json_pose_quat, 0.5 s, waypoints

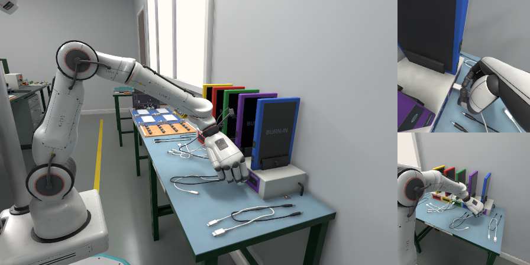R 648 -172 35, 39 3 -92, -13 -99 -9, 0, tips 24 54 153, 27 78 155, 9 63 98, -14 58 89, -31 57 80. Base. Camera 149 -748 452, 47 83 -30, 88 -48 2
{"arm": {"position": [0.648, -0.172, 0.035], "rotation": [0.029, -0.978, 0.073, -0.195], "gripper": 0.000, "thumb": [0.024, 0.054, 0.153], "index": [0.027, 0.078, 0.155], "middle": [0.009, 0.063, 0.098], "ring": [-0.014, 0.058, 0.089], "little": [-0.031, 0.057, 0.080]}, "base": [0.000, 0.000, 0.000]}

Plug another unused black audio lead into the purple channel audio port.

{"arm": {"position": [0.634, -0.175, 0.050], "rotation": [0.029, -0.978, 0.073, -0.193], "gripper": 0.009, "thumb": [0.024, 0.044, 0.154], "index": [0.024, 0.090, 0.156], "middle": [0.009, 0.062, 0.105], "ring": [-0.014, 0.057, 0.094], "little": [-0.030, 0.057, 0.083]}, "base": [0.000, -0.001, 0.000]}
